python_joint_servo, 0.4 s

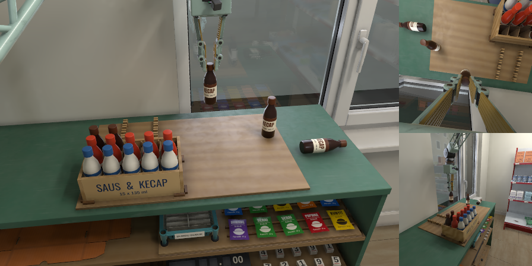R joints 23 57 65 0 57 -23, 953 -388 240, 2 -1 -100, 0 100 -1, 24. Torso joints 225. Base. Camera -77 -256 647, 83 -7 -55, -10 -99 -2
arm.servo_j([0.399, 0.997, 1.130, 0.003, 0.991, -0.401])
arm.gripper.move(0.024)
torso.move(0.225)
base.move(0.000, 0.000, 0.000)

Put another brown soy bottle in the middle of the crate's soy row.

arm.servo_j([0.343, 0.814, 1.444, 0.001, 0.882, -0.344])
arm.gripper.move(0.001)
